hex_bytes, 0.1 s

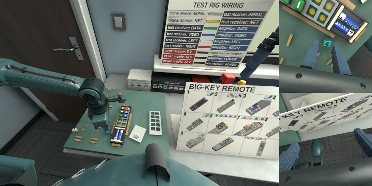R 346 149 228, -1 100 1, 99 1 -12, 110. L -143 414 233, 0 100 0, 19 0 -98, 27. Base. Camera 495, 0 68 73, 100 0 0

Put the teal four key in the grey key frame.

8008008008008008000007EE80A8127FE8027F4C0D800800800
